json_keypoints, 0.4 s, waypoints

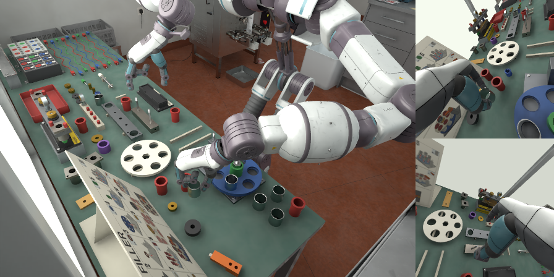R 660 -1 225, 0 -1 -100, 94 -34 0, 61, tips 21 3 153, 21 113 154, 9 55 92. L 722 348 83, 1 0 -100, -67 75 0, 16, tips 21 -33 153, 23 -84 154, 9 -54 85. Base. Camera 1019 753 710, -48 -57 -67, -78 62 3
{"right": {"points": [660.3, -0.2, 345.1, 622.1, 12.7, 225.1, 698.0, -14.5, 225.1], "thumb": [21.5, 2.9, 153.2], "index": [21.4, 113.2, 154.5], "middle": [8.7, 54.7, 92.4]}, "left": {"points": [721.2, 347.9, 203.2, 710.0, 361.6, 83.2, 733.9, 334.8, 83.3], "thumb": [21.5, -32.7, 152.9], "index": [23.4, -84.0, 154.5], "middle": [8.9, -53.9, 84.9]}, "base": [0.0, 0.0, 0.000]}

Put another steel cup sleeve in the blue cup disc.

{"right": {"points": [659.2, -0.7, 345.1, 621.1, 13.0, 225.2, 697.0, -13.6, 225.0], "thumb": [21.6, 2.8, 153.2], "index": [21.5, 113.0, 154.4], "middle": [8.7, 54.3, 91.8]}, "left": {"points": [655.9, 341.1, 267.2, 649.8, 350.5, 147.3, 661.4, 332.7, 147.2], "thumb": [23.6, -55.4, 146.1], "index": [26.7, -61.2, 147.6], "middle": [8.9, -54.0, 80.3]}, "base": [-0.2, -0.4, 0.000]}
